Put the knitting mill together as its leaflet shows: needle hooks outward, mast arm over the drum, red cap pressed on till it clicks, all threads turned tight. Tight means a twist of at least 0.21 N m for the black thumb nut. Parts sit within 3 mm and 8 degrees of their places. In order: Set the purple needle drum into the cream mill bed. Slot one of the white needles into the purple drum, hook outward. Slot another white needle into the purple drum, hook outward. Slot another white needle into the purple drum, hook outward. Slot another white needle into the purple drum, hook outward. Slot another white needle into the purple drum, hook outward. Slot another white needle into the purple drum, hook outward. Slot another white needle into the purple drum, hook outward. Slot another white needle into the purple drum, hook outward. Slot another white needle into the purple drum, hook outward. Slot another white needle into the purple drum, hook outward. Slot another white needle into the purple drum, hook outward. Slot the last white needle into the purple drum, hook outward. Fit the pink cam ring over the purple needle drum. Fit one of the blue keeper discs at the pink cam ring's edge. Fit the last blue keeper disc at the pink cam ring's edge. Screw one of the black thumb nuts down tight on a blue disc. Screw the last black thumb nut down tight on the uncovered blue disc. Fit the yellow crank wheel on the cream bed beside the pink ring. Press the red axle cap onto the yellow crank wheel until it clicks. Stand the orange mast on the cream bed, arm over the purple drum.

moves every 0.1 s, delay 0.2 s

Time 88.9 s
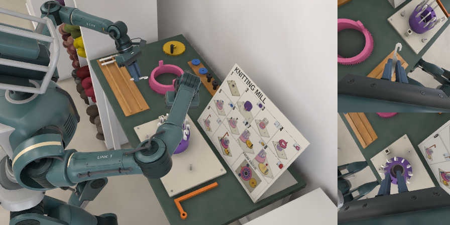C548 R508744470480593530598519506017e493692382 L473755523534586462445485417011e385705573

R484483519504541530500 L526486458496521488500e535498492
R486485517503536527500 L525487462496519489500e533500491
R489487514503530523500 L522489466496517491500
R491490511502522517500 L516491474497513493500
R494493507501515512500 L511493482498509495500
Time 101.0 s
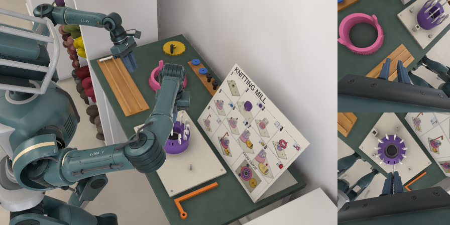C548 R506740454500600501600500491004e489681380 L464753539534590472457489411020e374709573

R500511500 L468516547507478512500
R500504500 L468515547507478512500
L468515547506478511500
L468515547506478511500
L467515547506478512500
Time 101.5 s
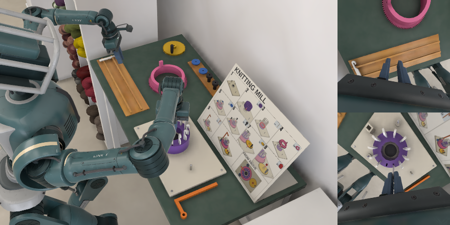C548 R506750453500600500600500492004e491686379 L446762566519598496502496400020e360712571

L468516545506479511500
L472520540506481510500
L477523532505485508500
L487523519503491505500
L495519508
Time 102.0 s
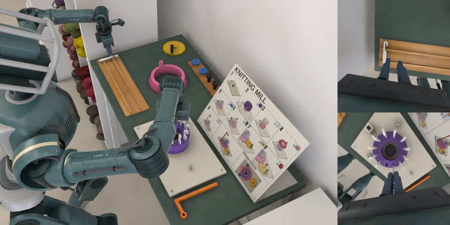C548 R506750453500600500600500492004e491686379 L431770588500600509535508407020e357712570

L499512501
L500504500500500500500
hold
hold
hold
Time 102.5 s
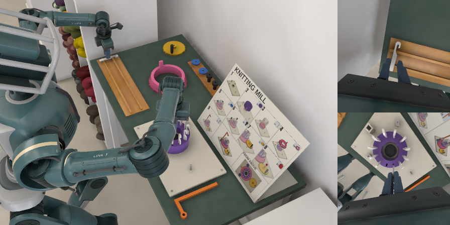C548 R506750453500600500600500492004e491686379 L427778593495599511542512410020e358713570

R499501501 L500506500
R499503502 L499513501
R500505502 L499515502
R500506500 L499513501501500500480
R500507500 L499508500
R500506500 L500503500500500500500
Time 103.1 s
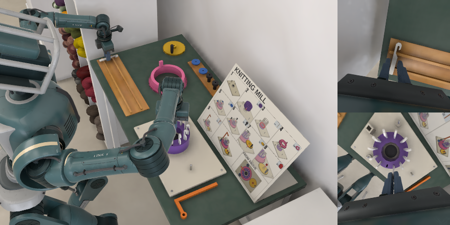C548 R506752454500600500600500492004e491687380 L427783593495599512542513410018e358713571

R500504500
hold
hold
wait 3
R500509500 L500489500
R500518500 L501477498500501500500
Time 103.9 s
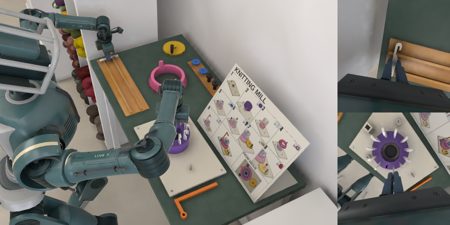C548 R506754454500600500600500492004e492687380 L427784593495599512542513410011e359713571

R500521500 L507467489499505498500
R500518500501500500510 L515466478498509495500
R500511500 L524472467497515492500
R501504500500500500500 L530482458496519490500
L533487453496521489500
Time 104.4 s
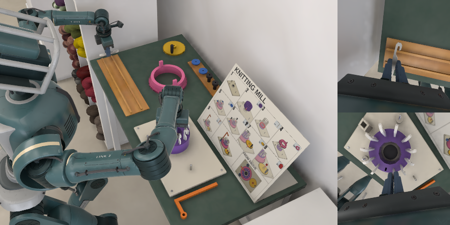C548 R506761454500600501600500492004e493691380 L430772589499599511537510407011e357712570

R500500500 L534488451496521488500
R500491500 L534488451495521488500
R499479502501502502500 L533488452495521488500
R496468510505510507500 L533487452495521489500
R492463520510520513500 L532487451496520489500
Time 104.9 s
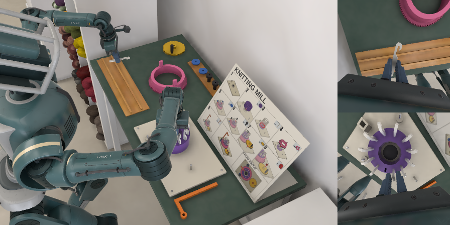C548 R506761454500600500600500492014e493691381 L447764565521598500502500400011e361712571

R488466530514529519500e500500499 L532487451496520488500e523497504
R486472536516535524503e501504498 L532487451495521488500e525496503
R487475539518537526500 L532486452495521488500
R489475538518536525500 L532487451496521488500
R491477534516532522500 L531486450496521488500
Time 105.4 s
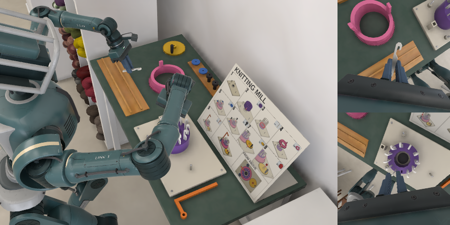C548 R501744466478595523585530457017e492690380 L464757539537591481464496407011e373711573

R493480528513527518500 L531486451496521489500
R495486520510520514500 L531486452495520489500e538501497
R497491513507513509500 L530487452495520488500e538501495
R498495507503507505500 L528487454496519489500e538502492
L525488458497518490500e535503491
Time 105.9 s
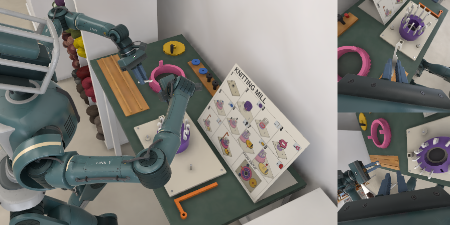C548 R497733482469572562534569436017e493694375 L482749511543579457429500430011e396712572

L519490468497514492500
L513494478498509494500
L506497489499504497500
hold
hold
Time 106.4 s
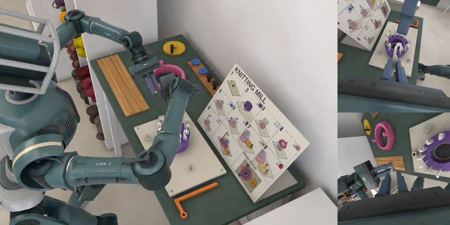C548 R496732484470571564529571436017e493694375 L492745494541571443414509449011e408713568

hold
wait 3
R497506505501500499500
R495511511
R493512513501499500500
R495510512500499500483
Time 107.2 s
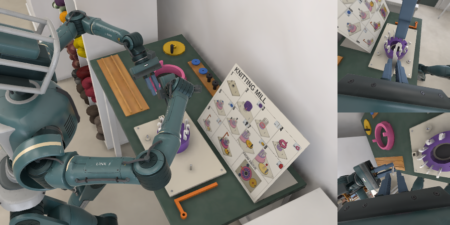C548 R496734485471571564530571436017e493695377 L492744493541570442414509450011e408713568

R497506507
hold
hold
hold
hold
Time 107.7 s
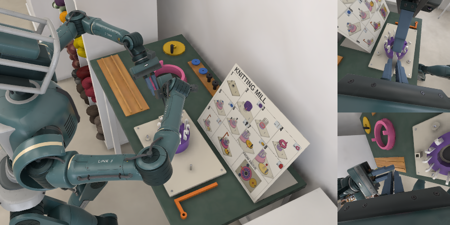C548 R494737489470570564531571437005e494696379 L492745493541570442414509450011e408713568

L500500500500500500510
L500500500500500500509
hold
hold
R500499499 L500499501
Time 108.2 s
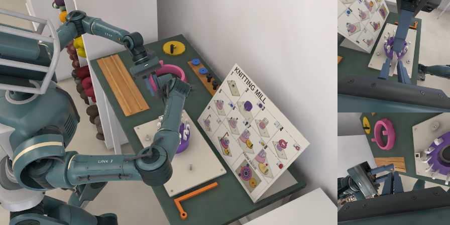C548 R494737489470570564531571437004e494696379 L492745493541570442414509450020e408713568

R501495494497498497500 L496493507
R501491486493494494500 L492487516501500501516
R503491472485488487500 L493490532505500503500
R506495459477482481500e490467505 L497500545510501506500
R508496449472478477500 L501508554513501509500
R509497445470476476500 L503513557514501510500
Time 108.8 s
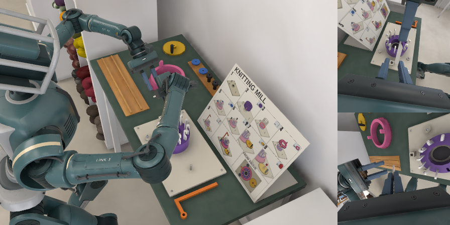C548 R494734482472580554543560433004e492690379 L490741500540573444414509450029e405712569

R509505451473479479500 L504515558515501510500
R508516463478484483500 L504515559515501510500
R504530479487491490500 L504515559516501510500e510491496
R502537491 L504515559516501510500
R500534497499499500500 L505514559516500510500
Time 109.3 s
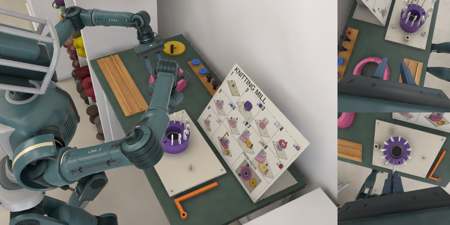C548 R499736458497600505580506440004e487677381 L491747530525590463412506454036e406709569

R500524499 L505515559516500511500
R500512501 L504513556515501510500
L504511551514501509500
L503509540511500506500
L502506527508500504500
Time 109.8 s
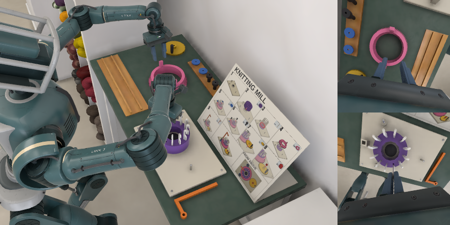C548 R499750456500600500582500443004e490681382 L493754560507599489410501456036e415706565

L501503514
L501501505
L501501501501500500500
hold
L500500500
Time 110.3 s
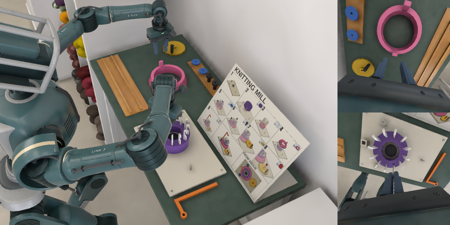C548 R499750456500600500582500443004e490681382 L494757573500600500410500457036e420706562

R500501501
R500503501500501500500
R500505501
R500506500
R500507500
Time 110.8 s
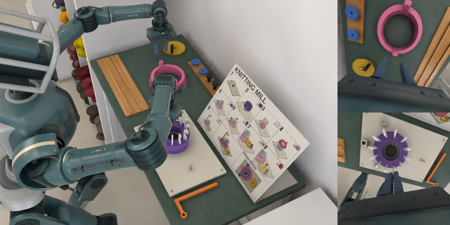C548 R499751456500600500582500443004e490681382 L494757573500600500410500457036e420706562

R500506500
R500504500
hold
hold
hold
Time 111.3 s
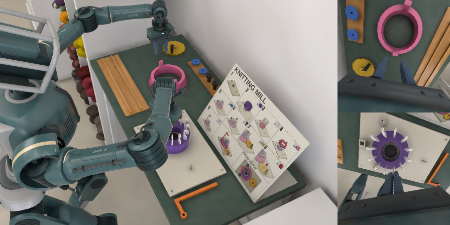C548 R499754456500600500582500442004e490683382 L494757573500600500410501457036e420706562

R500509500
R500518500
R500521500
R500518500500499500510
R500511500
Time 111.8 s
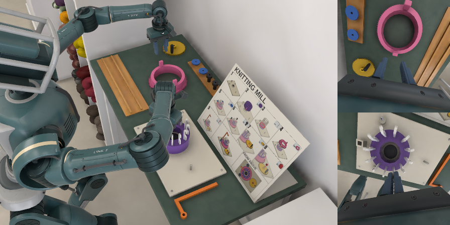C548 R499758456500600500582500442004e491684383 L494757573500600500410500457036e420706562

hold
hold
hold
hold
R500498500
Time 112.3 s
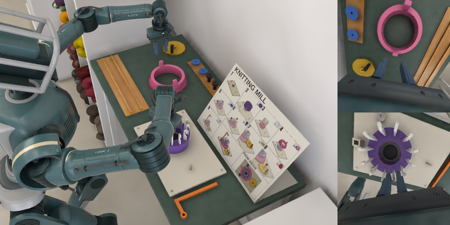C548 R499762456500600500582500443014e492687383 L494757573500600500410500457036e420706562

R500489500e496492499
R500479500
R500475500
R500478500
R500487500
hold
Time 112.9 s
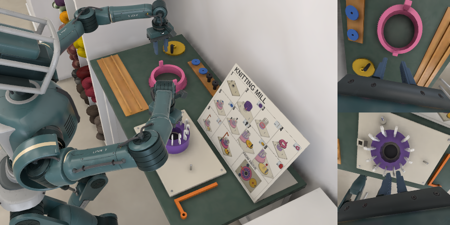C548 R499755456500600500582500443014e490683383 L494757573500600500410501457036e420706562

R500500500
hold
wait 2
B502502496
B511506483
B523511465
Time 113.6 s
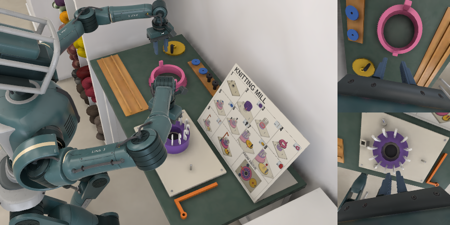C548 R499752456500600500582500443014e490682382 L494757573500600500410501457036e420706562

L502502500 B534515449
B540518439
B543519435
B541519437
B535516446
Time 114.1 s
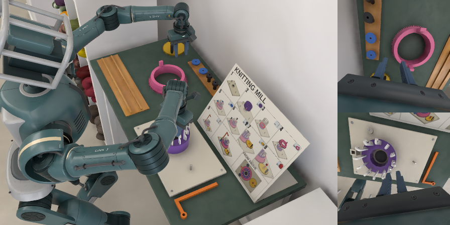C548 R511752450500600500574500432014e491682378 L521757567500600500405501469036e446706566

B525512460
B513506479
hold
hold
hold
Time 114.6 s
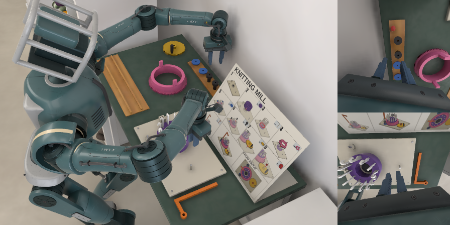C548 R525752441500600500561501421014e493682373 L555757554500600500401500486036e480706566

hold
hold
R501499499 L499500500500499500500
R506496495500502500500 L496500499500492500500
R512491490500506500500 L492500497500482500500
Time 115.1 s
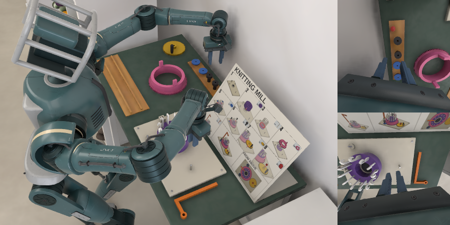C548 R524752441500600500561500421014e492682373 L554757554500600500401501485036e480706566

R520484483500509500500 L487500495500469500500
R525479478500511500500 L482500493499459500500
R529476474500513500500 L479500493499452500500
R530476473500514500500 L477500493499448500500
R529478475500513500500 L477500492499446500500
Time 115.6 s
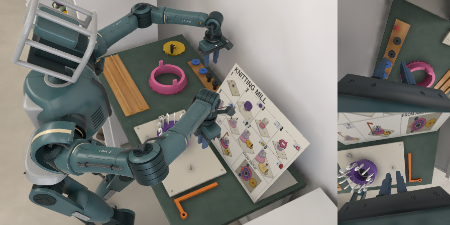C548 R533745433500600500550500413014e491681371 L548757551501600500420501440036e476706570

R525481479499511500500 L477500492499446501500
R519485485499508500500 L477500492499447501500
R512490490500505500500 L477500492499447501500e486498510
R506495494500503500500 L476500492500446500500e485496510
L477500491500446500500
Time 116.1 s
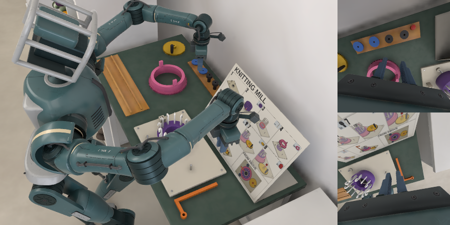C548 R546735422499600500532500405014e490680371 L536757547501600500503500400036e468707577

L477501492499446500500
L477501492499447501500
L477500492499447501500
L477500492499446500500
L477500492499447500500e486498507
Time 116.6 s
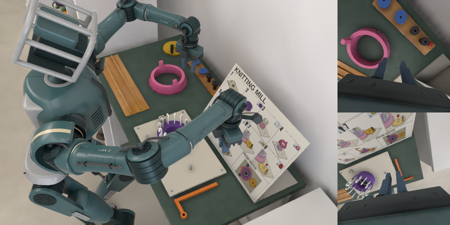C548 R547734421499600500530500405014e490679371 L522757542501600500589500454036e459707583

L478501492499450501500
L481506493500456501500
L485513495500464501500
L491518497500478500500
L496518498499490500500
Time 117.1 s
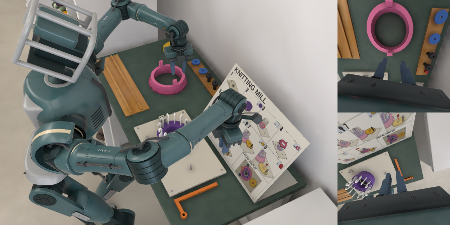C548 R547734421499600500530500405014e490680371 L512758539500600501596499530036e454707585

L499512500
L500504500
hold
hold
L500500500
hold
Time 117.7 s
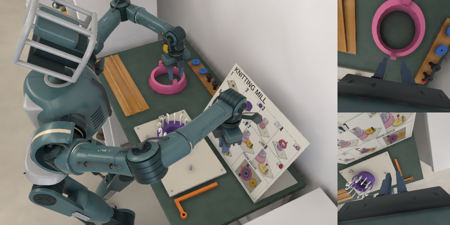C548 R547734421499600500530500405014e490680371 L511764538500600500590500543036e453709586

hold
L500506500
L500513500
L499518500
L499519499
L499518499501499500500
L499513499
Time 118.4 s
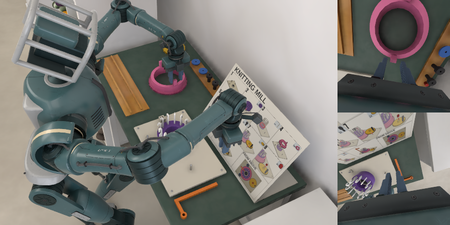C548 R547734421499600500530500405014e490680371 L510771538500600500590500543036e453711586

L499507500500500500500
L500502500
hold
L500500500500500500464
hold
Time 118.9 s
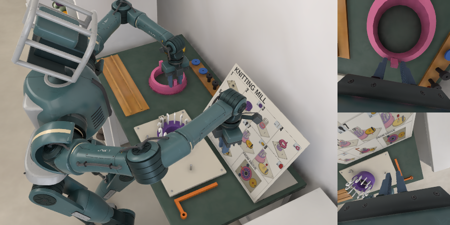C548 R547734421499600500530500405014e490680371 L510775538500600500590500543036e453712586

hold
hold
hold
hold
hold
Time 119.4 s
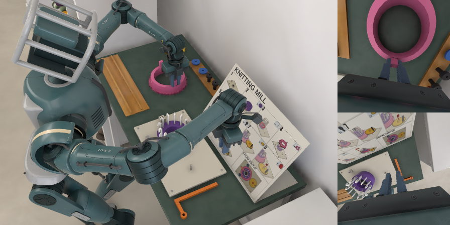C548 R547734421499600500530500405014e490680371 L510775538500600500590500543017e453712586

hold
L500489500
L500477498500501500500
L497465488500507500500e505487497
L494461476500514500500e511484494
L491466463501521500500
L488474454501526500500
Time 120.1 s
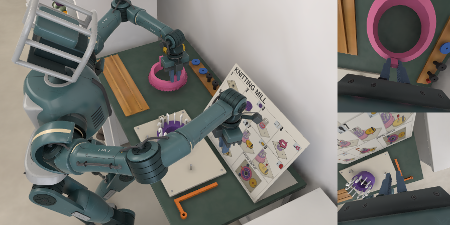C548 R547734421499600500530500405014e490680371 L509764535500600500593500537017e453709586

L487478450500528501500
R500500500 L488479449500529501500
L488479449500529500500
L487479449500529500500
L487480450500529500500e531482467
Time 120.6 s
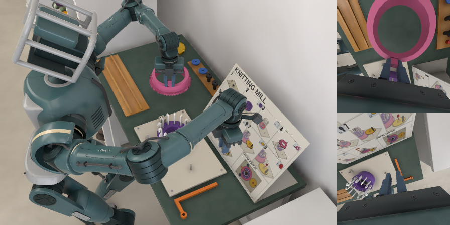C548 R547734421499600500530500405014e490680371 L503751510500600500599500490017e467703578

L487481449500529500500
L487483448500529500500
L487485448500529500500
L487487448500530500500
L487489448500530500500
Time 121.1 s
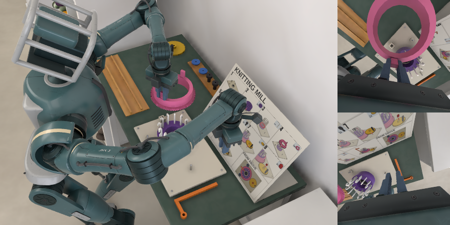C548 R547734421499600500530500405014e490680371 L496740481500600500577500436017e486694554

L489494453500526500500
L491500461500521500500
L495508477500513500500
L498514490500506500500
L499511498
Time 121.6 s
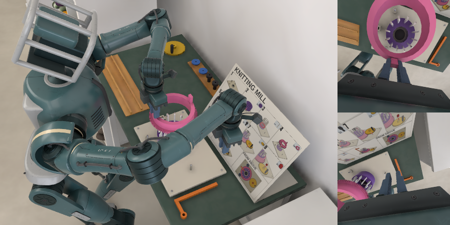C548 R547734421499600500530500405014e490680371 L490739459500600501544501410017e494692533

L500504500500500499500
L500500500
hold
hold
L502505500
L503510499
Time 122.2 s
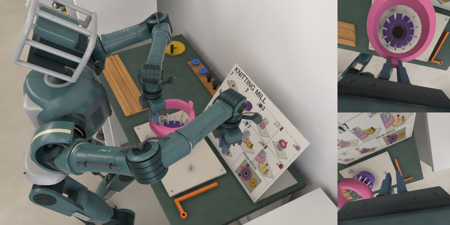C548 R547734421499600500530500405014e490680371 L490742458500600500543500409017e495693533

L502517499
L501521499
L500523500
L500523500
L500520501
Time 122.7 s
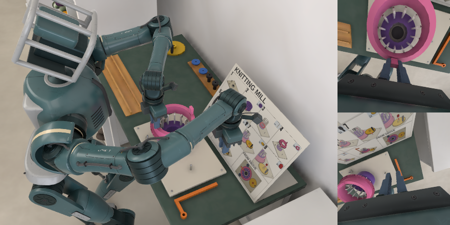C548 R547734421499600500530500405014e490680371 L491751458500600500543500410017e496698532

L500515500
L500507500
L500502500
hold
hold
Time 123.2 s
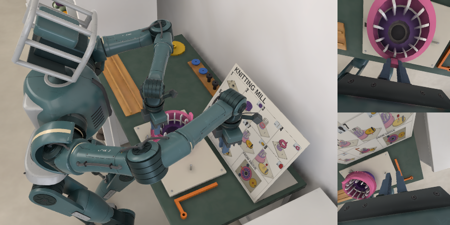C548 R547734421499600500530500405014e490680371 L491757458500600500542500409017e497701532

hold
L500501500499500500500
L499502500
L499504500
L500505500
L500505500
L500504500
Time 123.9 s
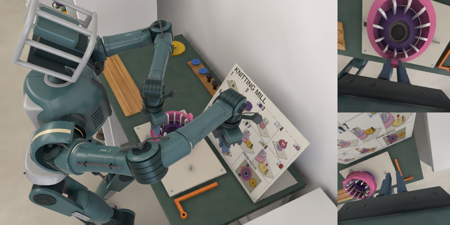C548 R547734421499600500530500405014e490680371 L491758458500600499543499410017e497702533

L500503500
hold
hold
hold
L500506500
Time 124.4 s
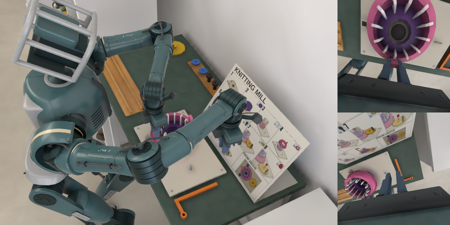C548 R547734421499600500530500405014e490680371 L491761458500600499543500409017e497703533

L500514500
L500519500
L500519500
L500517500
L500514500
L501508500
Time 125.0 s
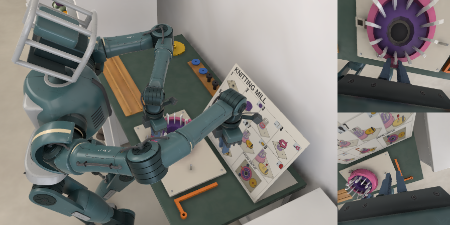C548 R547734421499600500530500405014e490680371 L491768458499600499542500409017e497707533

hold
hold
hold
L500501500500500500511
hold
hold
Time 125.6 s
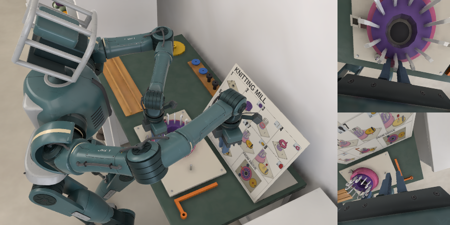C548 R547734421499600500530500405014e490680371 L491771458500600499543500410017e497709533

hold
L500498501
L500489501
L500476500
L500462501500501500500
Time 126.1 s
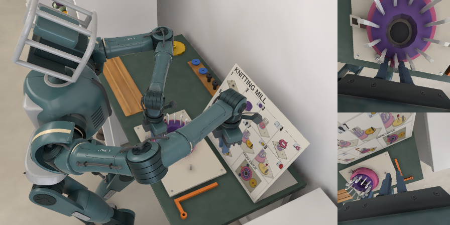C548 R547734421499600500530500405014e490680371 L491771458500600500543500410028e497709533

L502455505500504500526
L508462517500514500500
L515475531500526500500
L520488543500536500500
L524496549500541500500
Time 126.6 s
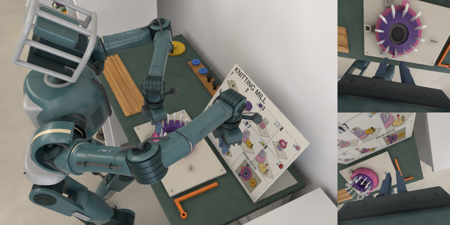C548 R547734421499600500530500405014e490680371 L492754461500600499534499406037e495701536

L525500552501543500500
L525501552501544500500
L525502551501544500500e476507536
L525504551500544500500e475507533
L524506551500544499500e475506529
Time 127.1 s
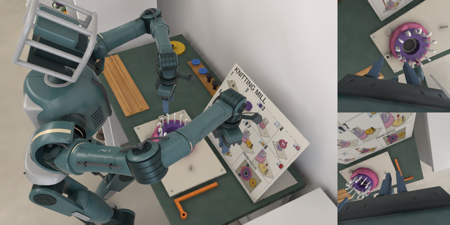C548 R547734421499600500530500405014e490680371 L504751486500600499464499407054e486705558

L524506551500544499500
L525506551501544499500
L525507551501543500500
L524507551501543500500
L525507551500544499500
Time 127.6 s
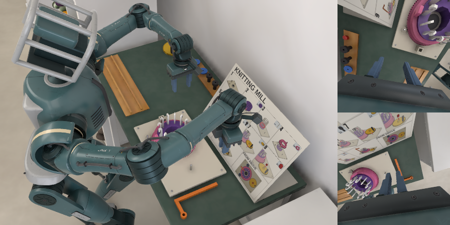C548 R547734421499600500530500405014e490680371 L518754516500600500406500467054e471709575

L525507550500544499500
L525507550501544499500
L524506551501544500500
L524506551501544500500
L525507550500544499500
